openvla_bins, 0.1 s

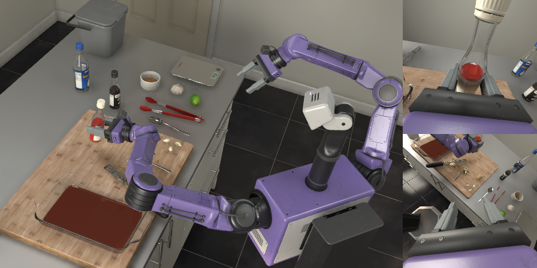R 157 -183 1749, -77 54 34, -42 -83 35, 61. L -380 -32 1764, -94 -18 28, 33 -60 73, 49. Camera 1403, 11 -73 -68

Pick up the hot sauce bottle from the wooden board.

125 128 129 131 132 126 156 145 124 134 128 131 137 103
